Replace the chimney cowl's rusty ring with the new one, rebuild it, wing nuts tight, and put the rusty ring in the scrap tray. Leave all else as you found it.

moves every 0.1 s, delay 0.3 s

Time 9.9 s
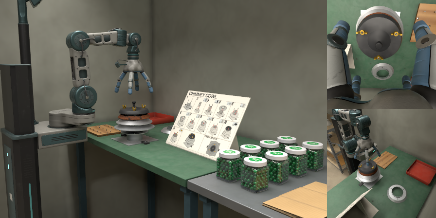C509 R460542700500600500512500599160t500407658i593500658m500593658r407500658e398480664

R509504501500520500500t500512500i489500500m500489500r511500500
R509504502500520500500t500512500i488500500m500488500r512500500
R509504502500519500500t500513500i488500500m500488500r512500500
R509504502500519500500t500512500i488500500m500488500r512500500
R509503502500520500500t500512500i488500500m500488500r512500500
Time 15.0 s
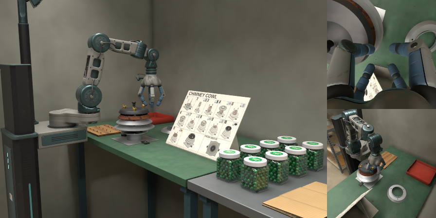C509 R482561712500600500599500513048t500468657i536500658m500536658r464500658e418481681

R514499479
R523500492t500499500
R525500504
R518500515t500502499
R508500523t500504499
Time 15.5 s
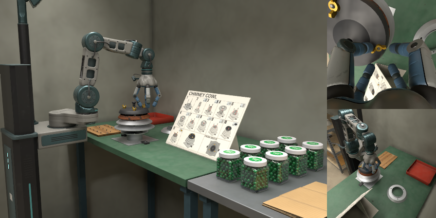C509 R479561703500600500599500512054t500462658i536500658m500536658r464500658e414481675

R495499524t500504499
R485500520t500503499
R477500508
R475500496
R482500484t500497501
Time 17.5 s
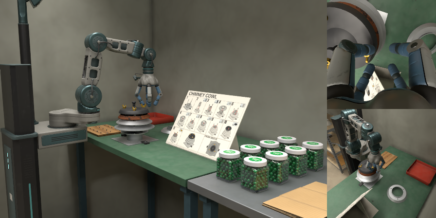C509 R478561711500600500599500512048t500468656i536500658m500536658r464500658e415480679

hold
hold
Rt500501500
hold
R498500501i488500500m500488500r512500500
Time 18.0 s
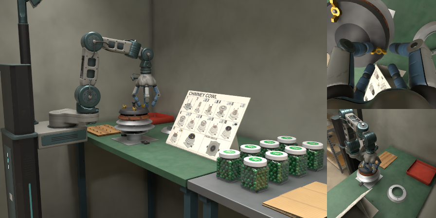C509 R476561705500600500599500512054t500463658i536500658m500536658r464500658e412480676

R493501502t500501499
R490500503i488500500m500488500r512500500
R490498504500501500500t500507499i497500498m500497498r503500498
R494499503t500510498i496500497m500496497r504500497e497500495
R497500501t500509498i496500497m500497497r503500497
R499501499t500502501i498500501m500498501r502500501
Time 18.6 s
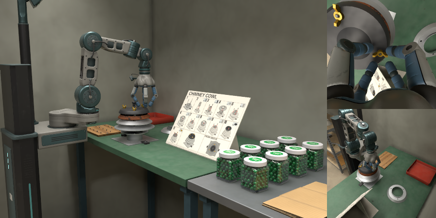C509 R474561706500600500599500511042t500464657i525500658m500525658r475500658e411480675

R500502500t500506502m500500502r500500502
Rt500502501m500500502r500500502
R500503500t500505500
R500503500t500505500i496500500m500496500r504500500
Rm500495500r505500500
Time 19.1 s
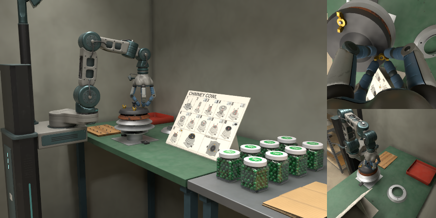C509 R472561706500600500599500511028t500474657i521500657m500521657r479500657e410480674

Rt500505500i496500500
Rt500505500i496500500m500495500r505500500
R500500500t500505500i496500500m500495500r505500500
Rt500505500i496500500m500495500r505500500
Rt500501499i499500499m500498499r502500499
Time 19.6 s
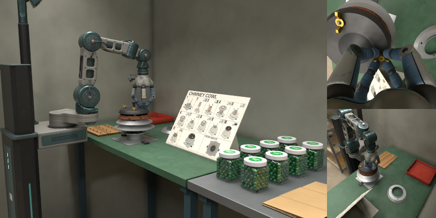C509 R472562706500600500599500511017t500481658i518500657m500517657r483500657e410480674

Rt500504497i494500497m500494496r506500496
Rt500505497i492500496m500492495r508500495
hold
R500500500500488500500i494500497
R500500500500467500500t500504498i495500497m500494497r506500497
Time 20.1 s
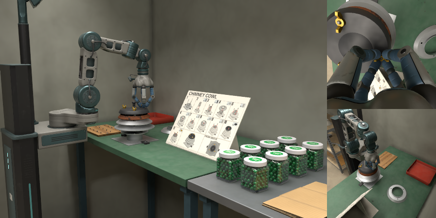C509 R472562706500600500599500511010t500485657i515500657m500515657r485500657e410480674

R500500500500453500500i496500498m500495498r505500498
R500500500500448500500i495500497m500494497r506500497
R500500500500447500500i494500497m500493497r507500497
R500500500500448500500
R500500500500448500500
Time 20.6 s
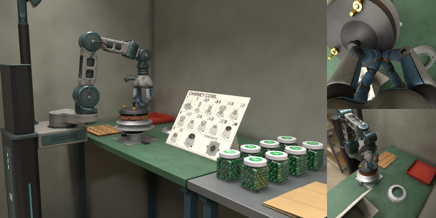C509 R472562706500600500582500557010t500485657i515500657m500515657r485500657e410480673

R500500500500447500500
R500500500500447500500
R500500500500447500500
R500500500500448500500
R500500500500448499500
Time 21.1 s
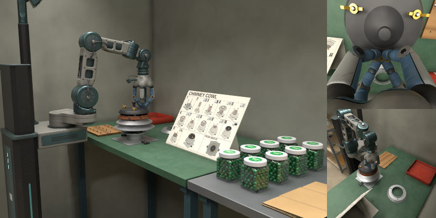C509 R472562706500600500498500600010t500485657i515500657m500514657r486500657e411480672

R500499500500451499500
R500497500500458500500
R500495500500466500500
R500492500500474500500
R500491500500483500500
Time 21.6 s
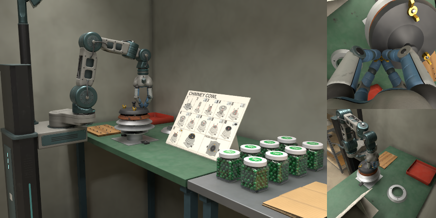C509 R472562706500600500418500558010t500485657i515500657m500514657r486500657e411481672

R500491500500492500500
R500493500i495500498m500494497r506500497
R500496500t500503499i496500499m500495498r505500498
hold
Ri496500498
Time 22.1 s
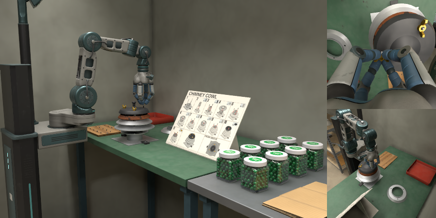C509 R473558706500600500404500526010t500485657i515500657m500514657r486500657e411480671

Rm500495497
R498494501500501500500
R497484503500502500500
R489481511500506500500
R476487523500513500500
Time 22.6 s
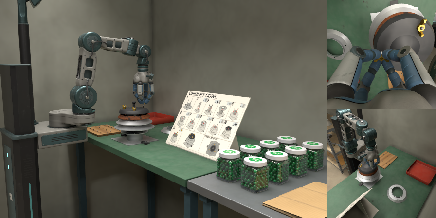C509 R472557706500600500404500527010t500485657i515500657m500515657r485500658e411480671

R467495533500520500500i495500498m500494498r506500497
R464500536500526500500t500504498i494500497m500493497r507500496
R464507536500529501500t500505498i493500497r508500496e498499501
R464515535500532501500
R466524531500534501500
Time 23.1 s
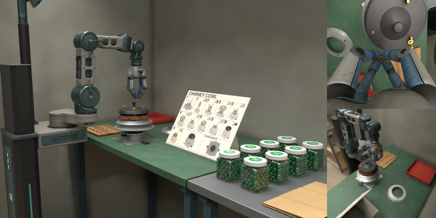C509 R461551717501600500413501549010t500485657i515500657m500514657r486500657e406480671

R471531529501534501500
R474536526501534501500
R475539524501533501500
R477542523500531500500
R479545520500529500500
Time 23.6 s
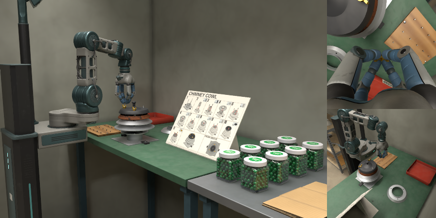C509 R444562734500600500456500590010t500485657i515500657m500514657r486500657e406479674

R482547516501526500500
R487548513501521501500
R492544509501513501500
R496537504501506500500
R498526500
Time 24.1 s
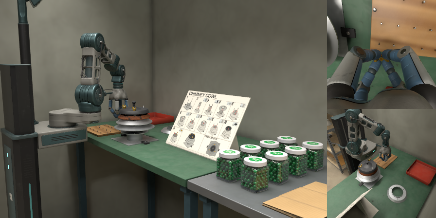C509 R433585744500600499508501600010t500485657i515500657m500514657r486500657e411480687

R499516500
R500509501
R500505500t500503499i496500498m500495498r504500498
R500503499t500501499i498500499m500497499r502500499
R500500499t500501500i499500500m500499500r501500500
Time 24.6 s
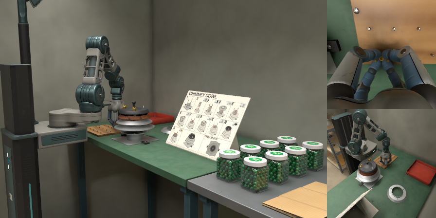C509 R431600746500600500516500599010t500485657i515500657m500514657r486500657e414483699

Rt500498500i502500500m500502500r498500500
Rt500496500i504500500m500504500r496500500
Rt500492499i507500499m500507499r493500499
Rt500494500i506500500r494500500
Rm500504500
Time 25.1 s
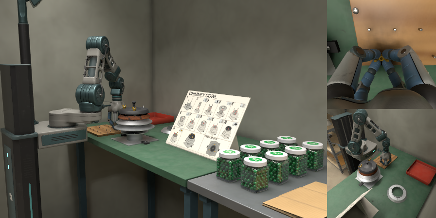C509 R431601746500600500516500599013t500484658i516500657m500516658r484500658e415483700

R500493500
R501482499
R501468496500504500500t500488500i512500500m500512500r488500500
R502455492500512500500t500487500i513500500m500513500r487500500
R504449485500521500500
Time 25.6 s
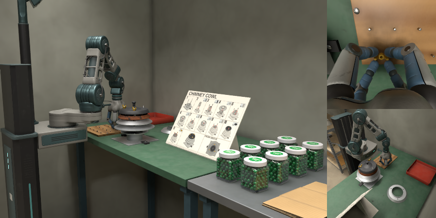C509 R431599746500600500516500599026t500477658i522500657m500522657r478500657e414483699

R506449479500529500500
R508452473499534501500
R509455469499537501500
R509457465499538500500
R509458463499538500500
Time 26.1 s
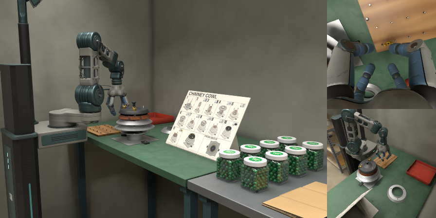C509 R433575739501600501548499588051t500464658i535500657m500535657r465500657e408479680

R511464459499535501500
R513472454499532501500
R512487456499525500500e481500480
R509506465499516500500
R505518478499508500500
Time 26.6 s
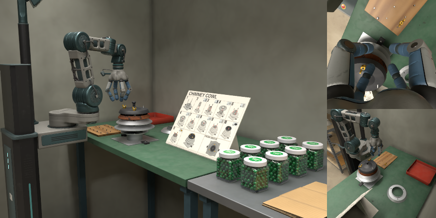C509 R438553719500600501592500539052t500464658i535500657m500535657r465500657e397481662

R503520491
R501517498
R499514499
R499509500500500500500
R499504500
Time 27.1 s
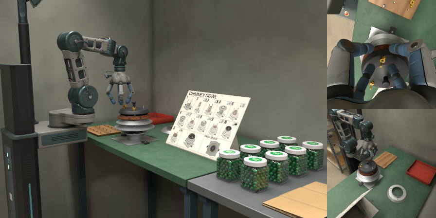C509 R442558706500600500598500519052t500464658i535500657m500535657r465500657e391481656

hold
hold
hold
R497500501
R493501503
R485501502
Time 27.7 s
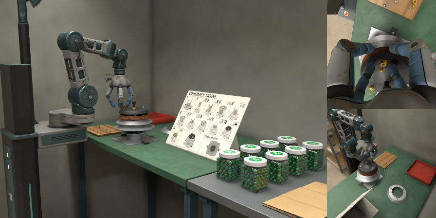C509 R441561706500600500598500519052t500464658i535500657m500535657r465500657e391481656

R480501498
R481500489
R487500480
R499500476m500494499
R511500477m500494499
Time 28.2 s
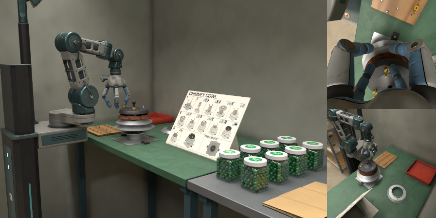C509 R435562706501600500598499519056t500464658i535500657m500540658r465500657e390482652

R521500487
R525500500
R520501513m500504501
R512501521m500506501
R499500524m500508502
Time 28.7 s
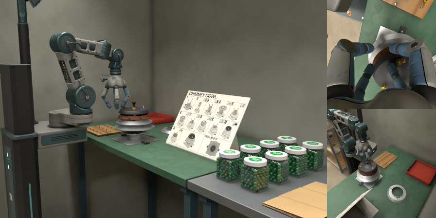C509 R438561697500600500598500519046t500464658i535500657m500530656r465500657e384482650

R488499522m500508502
R478499511
R476500498
R481500486m500497499
R489500478m500494499
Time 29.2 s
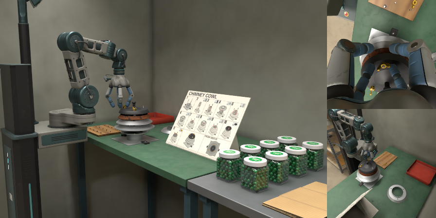C509 R439561707500600500598500519056t500464658i535500657m500540658r465500657e391481656

R502500476m500493499
R514500477m500493499
R523500489m500496499
R525501503
R519501515m500504501
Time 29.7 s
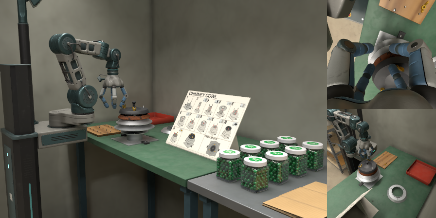C509 R434561699500600500598500520051t500464658i535500657m500535657r465500657e385483648

R509500522m500506502
R496500524m500507502
R485500520m500507502
R477499508
R476499495
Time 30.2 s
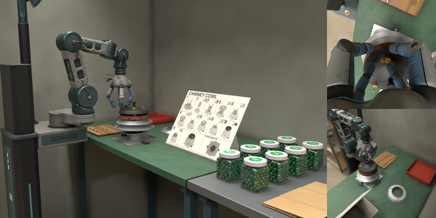C509 R443561703500600500598500519049t500464658i535500657m500533657r465500657e390481656

R482500484m500496499
R492500478m500494499
R505500477m500492498e488497496
R517500479m500493498
R523500491m500496499
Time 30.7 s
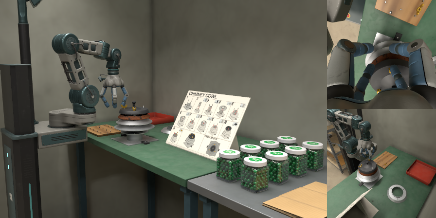C509 R433561703501600500598499520058t500464658i535500657m500542659r465500657e387483649

R525500506
R517501518m500504502
R506501523m500507502
R494500523m500508502
R483500518m500508502
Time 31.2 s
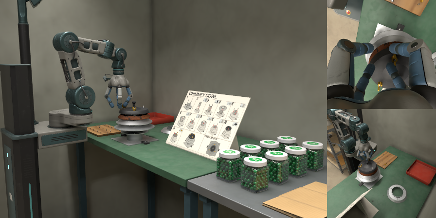C509 R442561699500600500598500519045t500464658i535500657m500528655r465500657e387481653

R476499505
R477499493
R485500482m500496499
R495500477m500493499
R507500477m500492498
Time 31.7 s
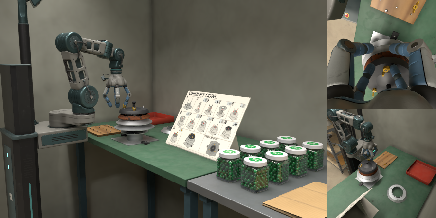C509 R436561706501600500598499519059t500464658i535500657m500542659r465500657e390482653

R518500481m500493498
R524500494
R524501508m500502501
R515501519m500505502
R504500523m500507503
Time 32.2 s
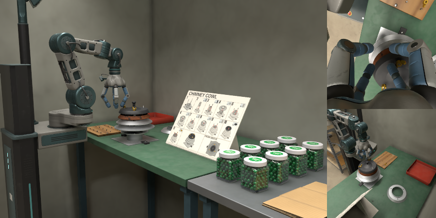C509 R437561697500600500598500520047t500464658i535500657m500531656r465500657e384483649

R499499517m500508502
Rm500506501
hold
hold
R505501499t500506500i495500500m500493500r506500500
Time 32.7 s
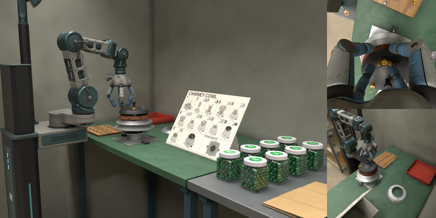C509 R442561704500600500598500519052t500464658i535500657m500536658r465500657e391481656

R510501498t500512500i488500500m500487500r512500500
R511500497t500512500m500487499r512500500
R508498498t500502500i498500500m500496499r502500500
R504499499t500505498i494500497m500492497r507500497
Rt500503500i495500500m500495500r504500500
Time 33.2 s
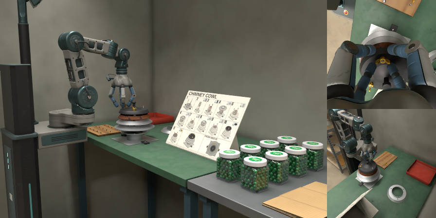C509 R445561704500600500598500519038t500473658i528500657m500530658r472500658e392481657

R501502500t500504500i497500500m500497500
R500502500i498500501m500498501
R500503500t500503499i498500499m500497499r503500499
R500503500t500504500i497500500m500497500r504500500
Rt500504500i497500500m500496500r505500500
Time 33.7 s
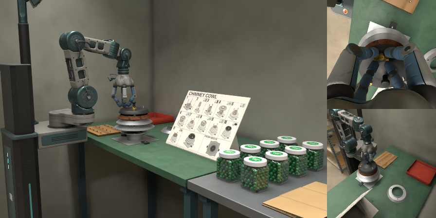C509 R447561704500600500598500519024t500479657i522500657m500522657r479500657e393480658

Rt500504501i497500501m500497501
R500500500t500504500i497500501m500497501r504500500
Rt500505500i496500500m500496500r505500500
Rt500501500i495500500m500495500r499500500
Ri495500500m500495500r499500500
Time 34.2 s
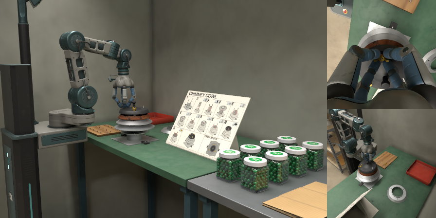C509 R447562704500600500598500519015t500484658i518500657m500518657r484500657e393480659

Rt500503499i499500500m500498499r503500499
Rt500506497i496500497m500495496r509500496
Rm500495497
R500501500500496500500r507500497
R500500500500479500500
R500500501500461500500
